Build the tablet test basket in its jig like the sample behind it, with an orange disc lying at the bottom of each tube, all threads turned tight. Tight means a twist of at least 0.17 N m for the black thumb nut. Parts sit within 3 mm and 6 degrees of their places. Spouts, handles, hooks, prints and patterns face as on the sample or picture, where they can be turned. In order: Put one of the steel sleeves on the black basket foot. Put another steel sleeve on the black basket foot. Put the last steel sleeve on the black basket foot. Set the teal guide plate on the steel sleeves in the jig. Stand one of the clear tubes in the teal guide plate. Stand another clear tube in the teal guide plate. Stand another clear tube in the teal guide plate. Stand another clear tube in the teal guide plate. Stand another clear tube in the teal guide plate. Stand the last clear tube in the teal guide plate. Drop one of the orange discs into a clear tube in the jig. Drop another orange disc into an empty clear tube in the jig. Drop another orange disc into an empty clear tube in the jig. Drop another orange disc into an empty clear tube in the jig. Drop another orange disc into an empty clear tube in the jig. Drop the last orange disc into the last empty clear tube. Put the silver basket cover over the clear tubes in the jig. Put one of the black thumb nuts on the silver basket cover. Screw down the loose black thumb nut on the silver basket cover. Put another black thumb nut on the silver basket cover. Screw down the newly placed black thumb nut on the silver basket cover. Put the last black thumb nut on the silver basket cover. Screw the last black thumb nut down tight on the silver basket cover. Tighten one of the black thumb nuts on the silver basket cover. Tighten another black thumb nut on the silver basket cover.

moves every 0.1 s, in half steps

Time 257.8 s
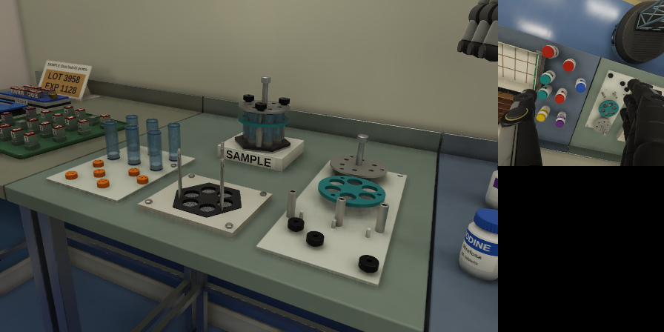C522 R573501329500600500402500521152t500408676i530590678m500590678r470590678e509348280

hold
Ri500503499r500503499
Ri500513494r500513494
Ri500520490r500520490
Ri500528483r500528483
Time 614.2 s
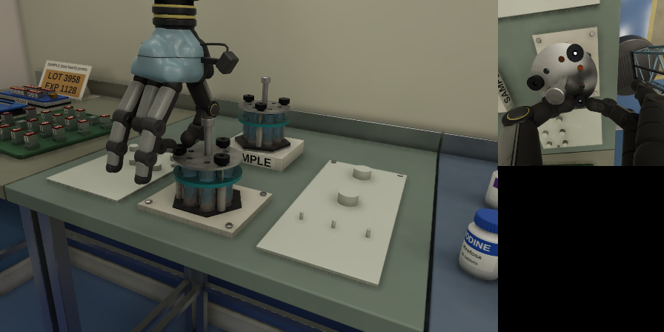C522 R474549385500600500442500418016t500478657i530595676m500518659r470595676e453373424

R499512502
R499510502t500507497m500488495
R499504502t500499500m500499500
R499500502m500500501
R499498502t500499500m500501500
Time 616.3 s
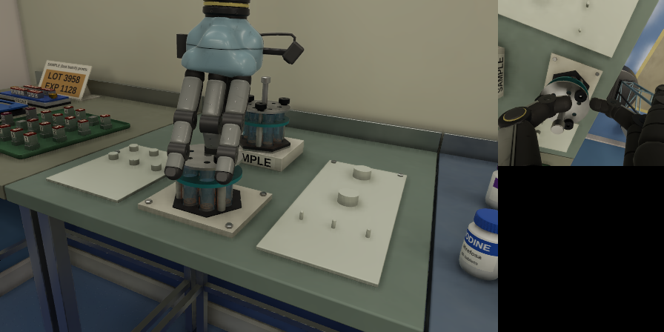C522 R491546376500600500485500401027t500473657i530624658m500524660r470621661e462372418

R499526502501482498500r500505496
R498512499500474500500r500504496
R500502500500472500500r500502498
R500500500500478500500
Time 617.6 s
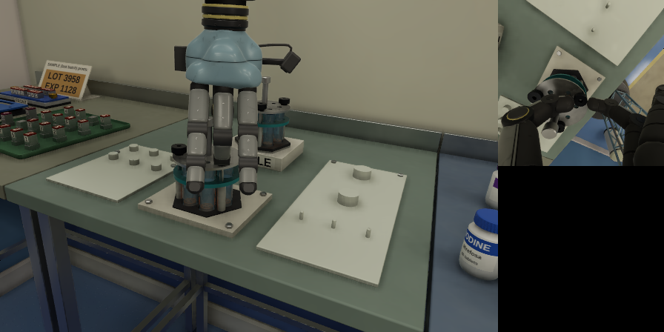C522 R491548376499600500507500400019t500477657i530624657m500520660r470625657e457379422

Rm500495500
Rt500503500
Rt500500499m500497499r500499501
Rt500505497i500497502m500490495r500495505
Rt500510494i500493506m500482489r500493506
Rt500511494i500493506m500480488r500493506
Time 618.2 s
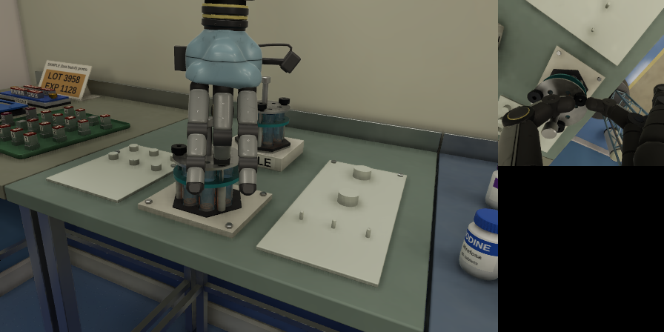C522 R491548376499600500507500400016t500478658i530622659m500518660r470622659e457379422

Rt500513493i500492506m500479487r500492506
Ri500492506m500478488r500492506
Ri500492506r500492506
R500504500i500492505r500492505
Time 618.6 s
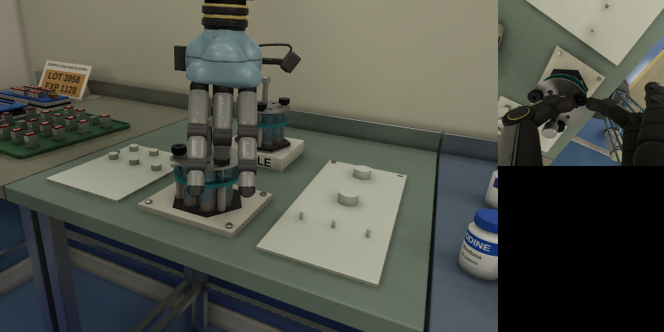C522 R491548376499600500507500400016t500479658i530612667m500518660r470612667e457379422

R499510502i500492505r500492505
R499514502498508499500
R499516502498522499500i500493504r500494503
R499516502500546500500
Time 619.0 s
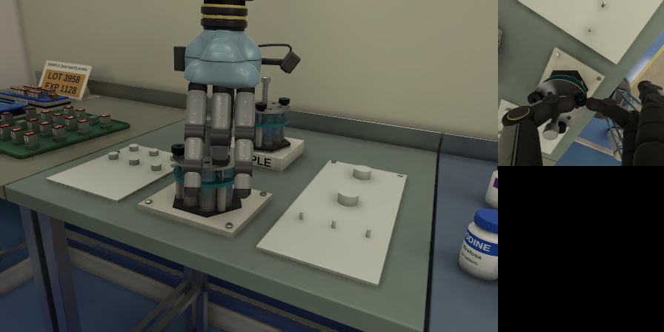C522 R491548376500600500500500400016t500479657i530604672m500518660r470604672e458378421

R500516500500566500500m500478488r500495502
R499514502500576500500i500497501r500495502
R499514502500580500500r500495502
R499514502500580500500i500497501r500496502
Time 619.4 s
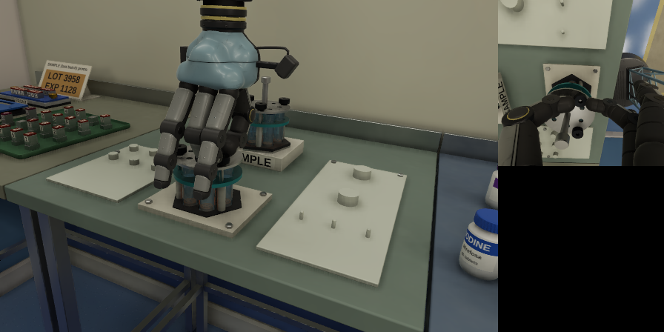C522 R491549376501600500449500414016t500478657i530598675m500518659r470597675e470372413

R499512502500578500500i500496501
R499512502502578501500
R501512503501580503500
R501512503499580502500
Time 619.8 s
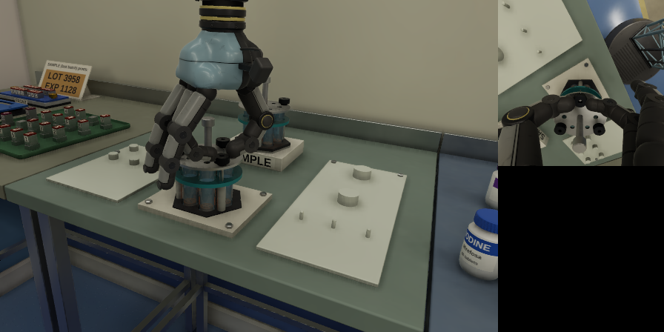C522 R491549376501600500414501449016t500478657i530594676m500518659r470595676e482367402

R501512503500574500500
R501512503500554500500
R501512503500532500500
R501512503501516503500
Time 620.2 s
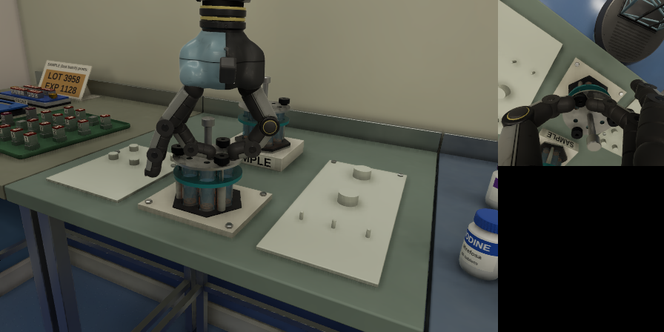C522 R491549376501600500400501494016t500479657i530594676m500518659r470595676e486366396

hold
R502512501500502500500
hold
hold
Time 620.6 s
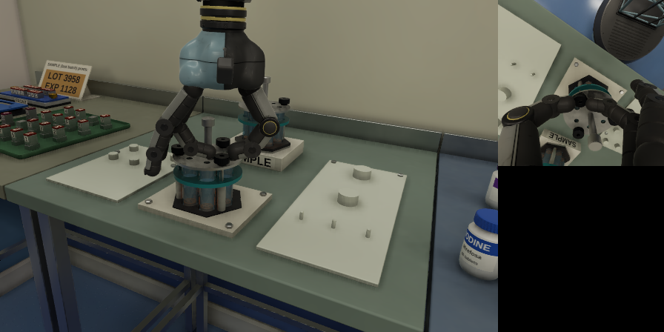C522 R491549376500600500400500495016t500478657i530594676m500518659r470595676e487366396

R501502503500500500500t500510496m500483493
R501496503500498500500t500503499m500494498
R502496501500496500500t500500499m500500499
R502496501500488500500t500499499m500501499
